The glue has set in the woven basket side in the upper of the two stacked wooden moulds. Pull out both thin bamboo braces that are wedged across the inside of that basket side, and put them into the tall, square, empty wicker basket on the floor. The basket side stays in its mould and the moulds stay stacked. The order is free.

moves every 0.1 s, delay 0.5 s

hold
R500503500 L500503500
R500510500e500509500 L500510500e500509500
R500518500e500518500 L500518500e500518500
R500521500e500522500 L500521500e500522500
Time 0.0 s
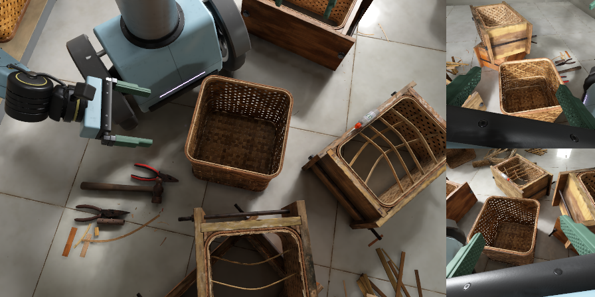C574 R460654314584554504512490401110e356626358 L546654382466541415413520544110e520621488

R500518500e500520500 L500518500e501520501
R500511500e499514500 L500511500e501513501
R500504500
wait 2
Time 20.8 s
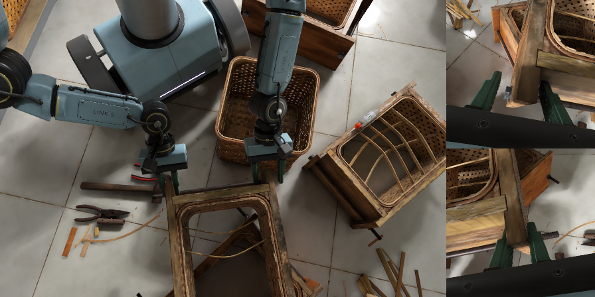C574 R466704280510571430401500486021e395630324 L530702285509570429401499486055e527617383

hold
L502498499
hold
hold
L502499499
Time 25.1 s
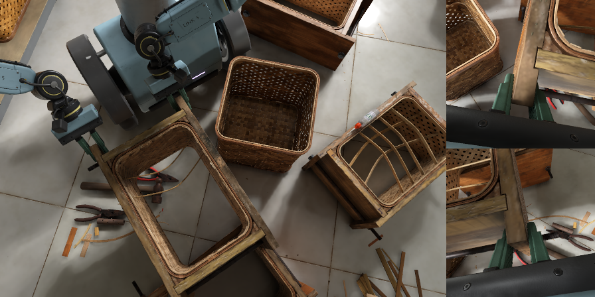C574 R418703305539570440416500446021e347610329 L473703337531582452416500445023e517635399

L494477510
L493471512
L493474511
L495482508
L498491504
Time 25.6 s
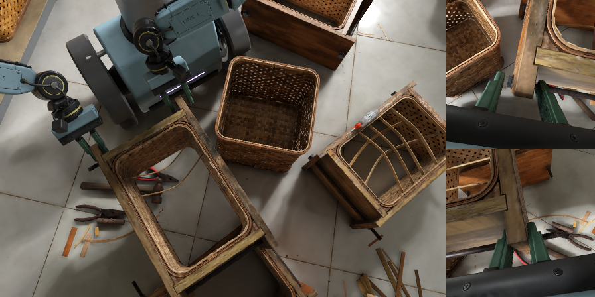C574 R418704305539570440416500446021e347610329 L471698340530583453416500446046e519635400

hold
hold
hold
hold
L499499500
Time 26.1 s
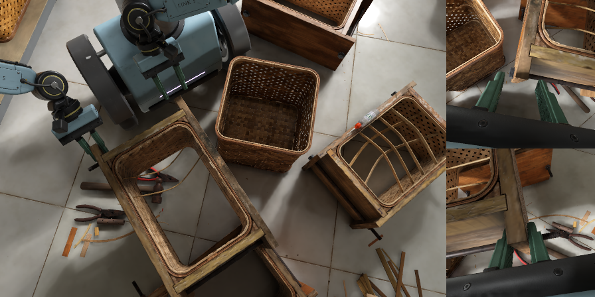C574 R418704305539570440416500446021e347610329 L468688344530583453416500446046e520634400

L499498496498500501500
L498496490494499503500
L497493482491499506500
L496488475487499508500e503501504
L495483469483499510500e504502506
L495478464480499512500e505502506
L496471459477500513500e506502506
L497463458474502513500e506502507
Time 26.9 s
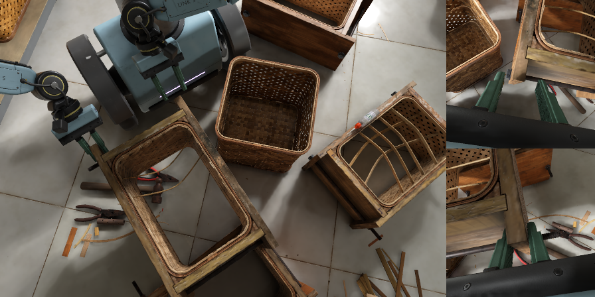C574 R418704305539570440416500446021e347610329 L468687341528581449416494445046e521634399

L497456459472504512500e507502508
L498449461471506512500e508502509
L499445466470509510500e509502510
L500442473470512508500e510501511
L498443481471514504500e509501511
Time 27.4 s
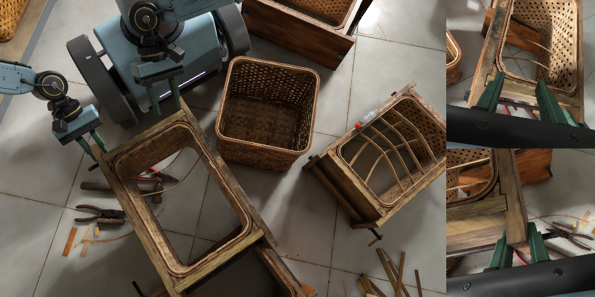C574 R418704305539570440416500446021e347610329 L465675322513562423421459454046e524635403

L497447489474516500500e509502511
L496455497477519496500e510502512
L496465504480520493500e510501513
L496478508484519488500e509501512
L497491511489518484500e509501512
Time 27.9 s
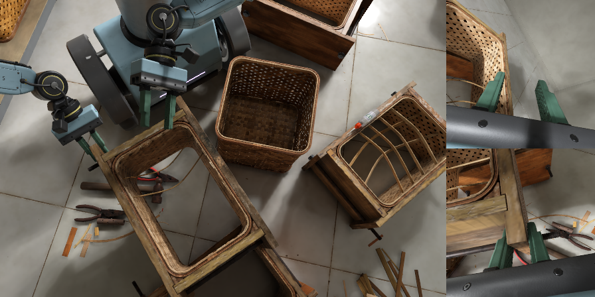C574 R418704305539570440416500446021e347610329 L465646304491514401427431497046e528635407

L500504512494517481500e509500512
L505515511499514479500e508500512
L511526509503511477500e508500511
L518532507506508476500e509499510
L525535506507505477500e508498509
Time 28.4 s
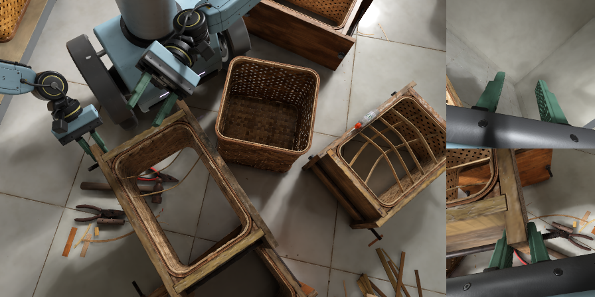C574 R418704305539570440416500446021e347610329 L463628305457484411426449545046e533636414

L531536505509502478500e507498509
L534535505510500479500e506499508
L536531504510497481500e505499507
L535527504510496484500e504499506
L531521504508496487500e503500505
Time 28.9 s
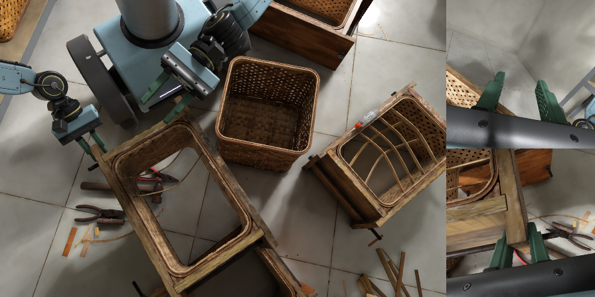C574 R418704305539570440416500446021e347610329 L469640309437510423423478560046e538636420

L526516504506496490500e502500504
L519511503505497493500e502500503
L511506502503498496500
hold
hold
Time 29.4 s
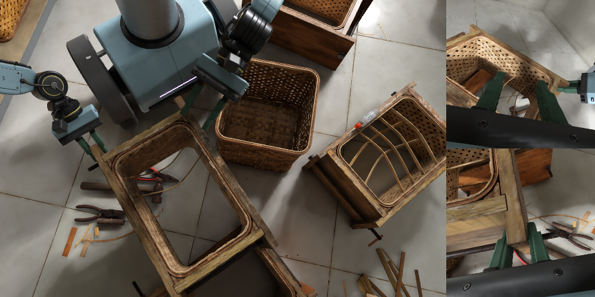C574 R418704305539570440416500446021e347610329 L489658311451546426416497554046e540635424

hold
hold
L498502499501500498496
L495506497502500496492
L492511494504500494500
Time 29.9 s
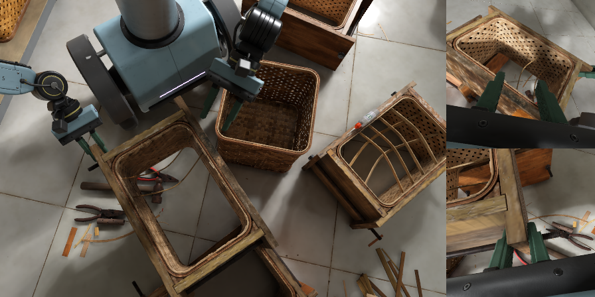C574 R418704305539570440416500446021e347610329 L494661312457553427414500551046e541635424

L489516492506500491496
L486519489508501489500
L484522488509501487496
L484523488509500487500
L483523489509500487500
L485520490508500488500
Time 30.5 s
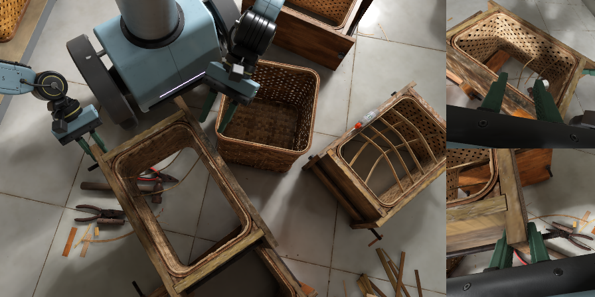C574 R418704305539570440416500445021e347610329 L492665310461559430414504551034e537636419

L488516491507500489500
L492512494505500492500
L495507497503500495500
L498503499502500498500
hold
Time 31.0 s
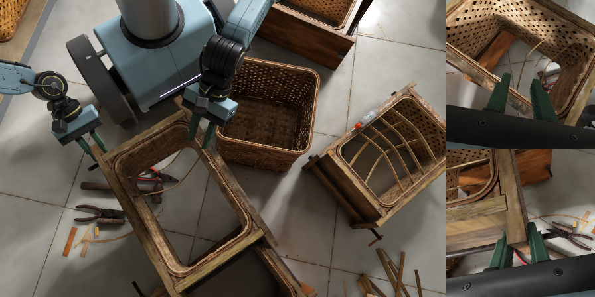C574 R417704305539570440416500445021e347610329 L483677303476577441416515553030e525635404

hold
hold
Le505496498
L500500500e513490492
Le518484488
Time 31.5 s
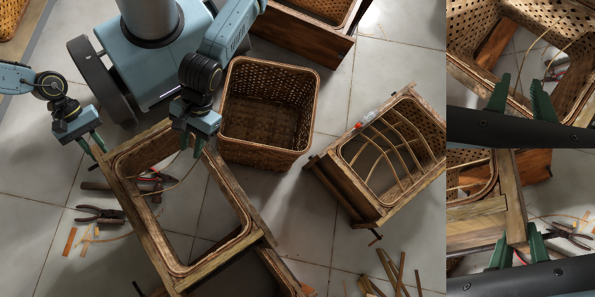C574 R417704305539570440416500445021e347610329 L480682301485584447418519554030e520633398

Le519482487
L501499501e518480486
L501500501500500500500e516480486
L501499500e513479485
L501501500e509480486
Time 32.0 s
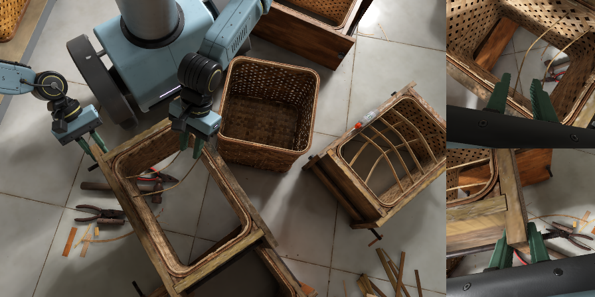C574 R417704305539570440416500445021e347610329 L480682300485584447418519554030e524630395

L501505499502500499500e501486488
L500511498504500497500e492493488
L500519496506500495500e482497487
L500524495507500494500
L500526493506500494500
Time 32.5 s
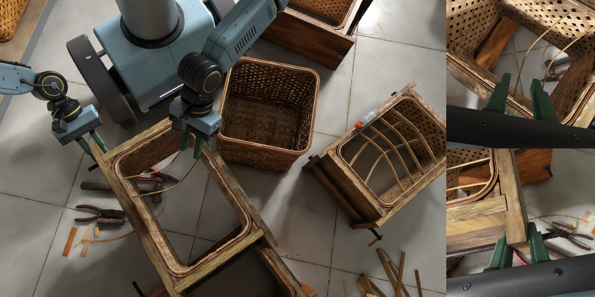C574 R417704305539570440416500445021e347610329 L480682300485584447418519554030e532619388

L500525493505500495500
L500522493
L499519493501500499500
L499516493
L499512494
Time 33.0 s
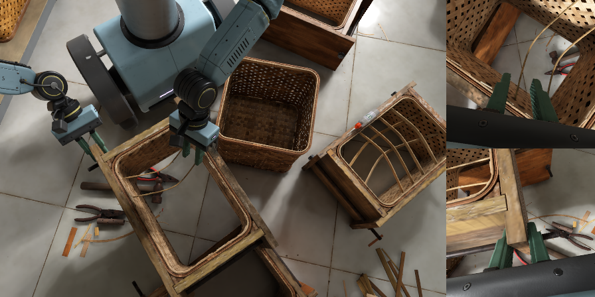C574 R417704305539570440416500445021e347610329 L480693298493590456420521556030e522617381

L500508496
L500504498
hold
L500500500
L499500500500500500470
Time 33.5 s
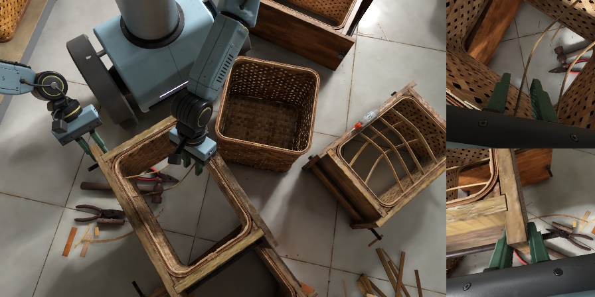C574 R417704305539570440416500445021e347610329 L480703294495591459420521557030e507618378

hold
hold
L502499500
hold
hold
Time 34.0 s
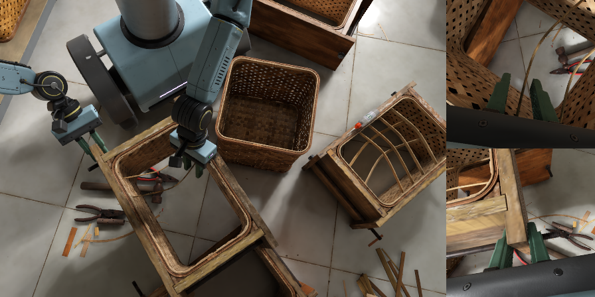C574 R417704305539570440416500445021e347610329 L480705293495591459420521557020e504618378

L502500499500500500500
L503500498500501500500
hold
hold
hold
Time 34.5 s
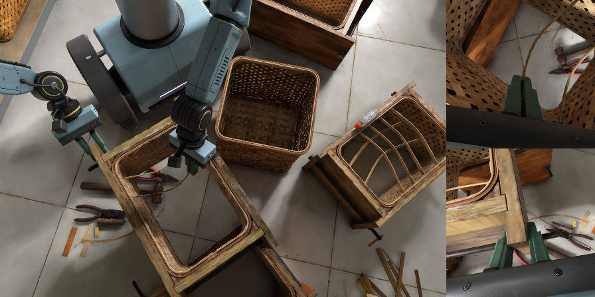C574 R417704305539570440416500445021e347610329 L479705293494591459421521557003e504618378

L503499497499501500500
L503497496498502501500
L504495493496503502500
L504492490495505503500
L504488487495506503500
L504484486495507504500
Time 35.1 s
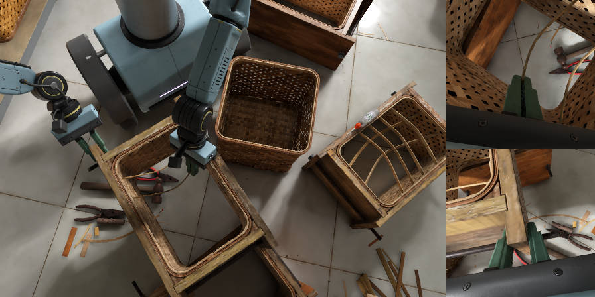C574 R417704305539570440416500445021e347610329 L479705293494591459421520558003e503618377

L503480488495507504500
L504476491495504504500
L509471497495501505500
L516468504494497506500
L525470514494495507500
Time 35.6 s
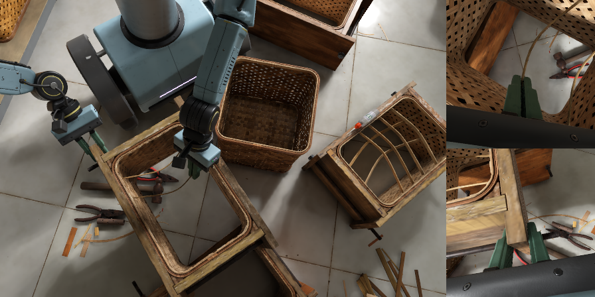C574 R417704305539570440416500445021e347610329 L481701288485588454425520563002e507617377

L526477524495496507500
L529484531497497506500
L530492538498498506500
L531500542499499505500
L531503544500500505500
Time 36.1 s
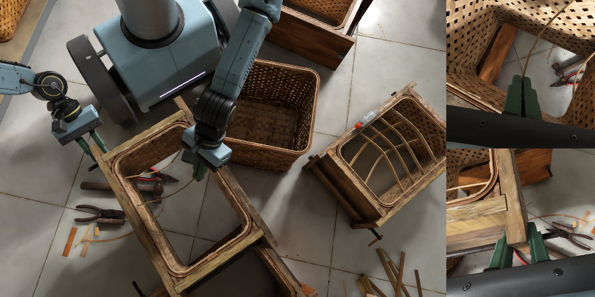C574 R417704305539570440416500445021e347610329 L486688288478582447425520563002e529616384

L530505545500501505500
L530505545500501505500
L531506545500501505500e527488539
L531505544500501504500e525484536
L531505544500500504500e523481535
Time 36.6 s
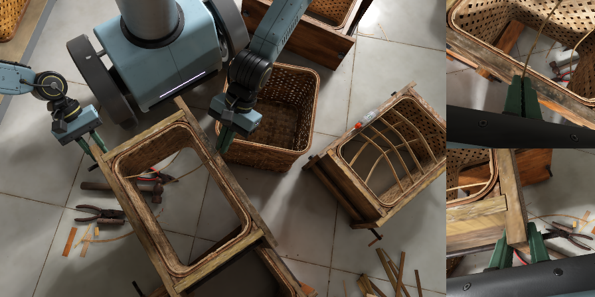C574 R417704305539570440416500445021e347610329 L502683307472577442420515559002e551618405

L530505544500500505500e520480533
L530505544500501505500
L529507543501501504500
L526513537
L523522532502501501500
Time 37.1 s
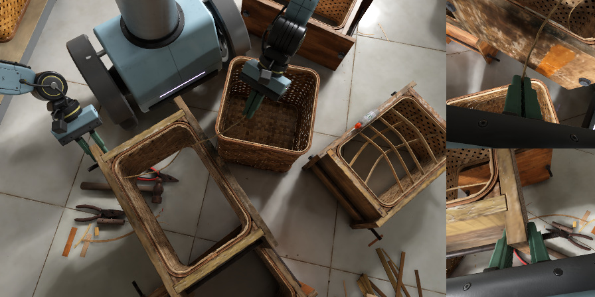C574 R417704305539570440416500445021e347610329 L519686331465574443420508560002e565611427

L519534524504501499500
L515543516505500497500
L511549511506500496500
L510551508507500495500
L507550506506500495500
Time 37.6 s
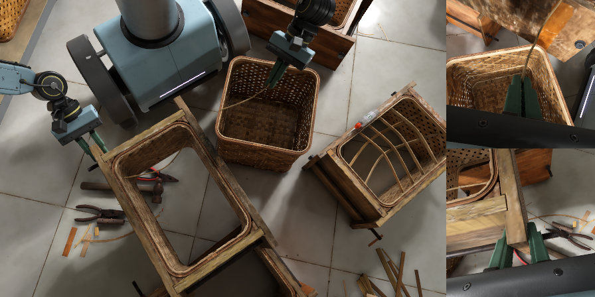C574 R417704305539570440416500445021e347610329 L534692353460572444420502560002e570606443

L505546505505500495500
L504539503504500496500
L503531501503500497500
L501521501
L500513500501500499500
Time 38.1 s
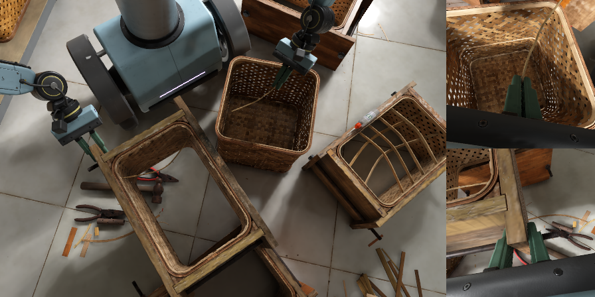C574 R417704305539570440416500445021e347610329 L541716360464580452420500561002e560620438

L501506500
hold
hold
L500500500
hold
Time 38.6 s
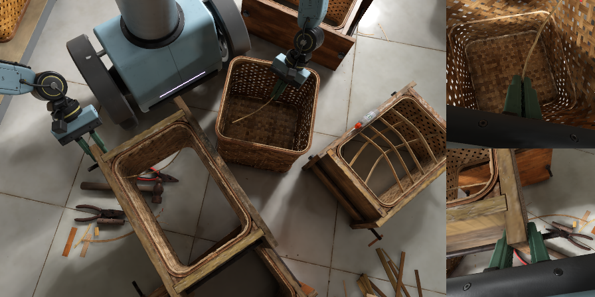C574 R417704305539570440416500445021e347610329 L543734362468584457421501561002e550629431

L500500500500500500528
hold
hold
hold
hold
hold
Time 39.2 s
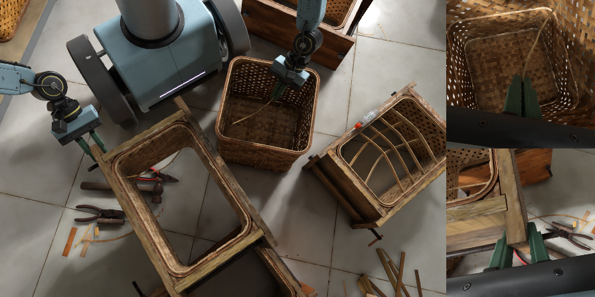C574 R417704305539570440416500445021e347610329 L543735361468585458421501561006e550630431

hold
hold
hold
hold
hold
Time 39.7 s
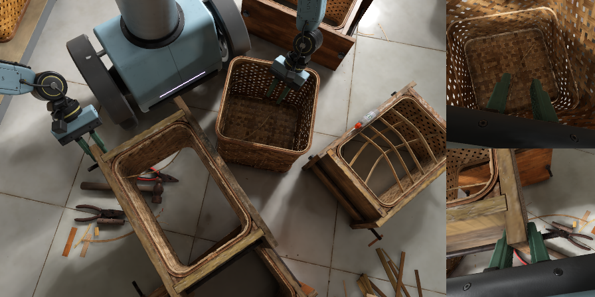C574 R417704305539570440416500445021e347610329 L543735361468585458421501561030e550630431

L500494500
L500486500
L500476499
L498468498
L493462494e528467500
